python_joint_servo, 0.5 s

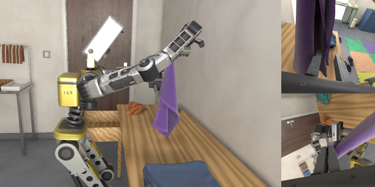R joints 111 22 -61 44 -53 106 -140, 498 -92 1293, -12 76 -64, 9 -64 -77, 4. L joints 81 37 -74 98 131 -49 -50, 436 -40 1077, -9 -92 -37, -99 10 0, 28. Torso joints 378. Base. Camera 141 -1213 1363, 15 96 -24, 99 -14 5
right.servo_j([1.946, 0.385, -1.056, 0.776, -0.919, 1.847, -2.437])
right.gripper.move(0.004)
left.servo_j([1.415, 0.646, -1.286, 1.718, 2.283, -0.853, -0.869])
left.gripper.move(0.028)
torso.move(0.378)
base.move(0.000, 0.000, 0.000)

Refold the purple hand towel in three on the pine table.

right.servo_j([1.946, 0.385, -1.056, 0.775, -0.919, 1.848, -2.438])
left.servo_j([1.412, 0.617, -1.298, 1.715, 2.257, -0.827, -0.856])
